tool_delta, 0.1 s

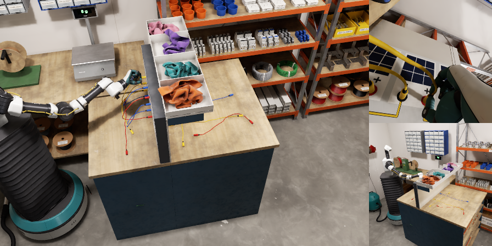R -310 1456 1751, 95 20 24, -18 -26 95, 0, tips 19 36 103, 19 57 105, 7 44 65, -10 42 58, -22 41 52. Base. Camera 1691, -2 73 68, 100 3 0

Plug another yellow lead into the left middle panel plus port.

R501499502500500500505t500495500i500504500m500500501r500500500l500500500 B501499500
